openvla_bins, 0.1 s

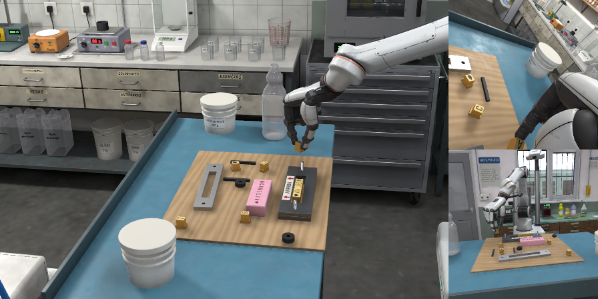R 205 -25 1684, 0 87 49, -60 -39 70, 5, tips 21 47 177, 23 82 178, 9 63 89, -14 60 80, -31 59 73. Base. Camera 795, -4 -90 -43

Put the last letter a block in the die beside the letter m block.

128 131 123 129 136 135 0 128 128 128 128 128 128 128 128 128 128 128 128 128 128 128 128 128 128
